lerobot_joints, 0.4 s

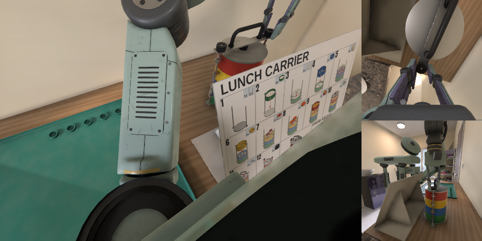R joints 27 121 79 64 65 112 -22, 464 -498 233, 0 0 -100, 97 24 0, 25. Torso joints 619. Base. Head -33 55. Camera 217 -39 437, 48 -31 -82, -54 -84 0
{"j1.pos": 27.0, "j2.pos": 121.3, "j3.pos": 79.0, "j4.pos": 63.6, "j5.pos": 64.9, "j6.pos": 112.0, "j7.pos": -22.5, "grip.pos": 21, "t1.pos": 618.6, "forward.pos": 0.0, "left.pos": 0.0, "turn_left.pos": 0.0, "pan.pos": -33.0, "tilt.pos": 54.9}

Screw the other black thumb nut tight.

{"j1.pos": 27.9, "j2.pos": 118.1, "j3.pos": 74.2, "j4.pos": 63.5, "j5.pos": 69.6, "j6.pos": 115.0, "j7.pos": 24.6, "grip.pos": 33, "t1.pos": 618.7, "forward.pos": 0.0, "left.pos": -0.1, "turn_left.pos": 0.0, "pan.pos": -33.0, "tilt.pos": 54.9}
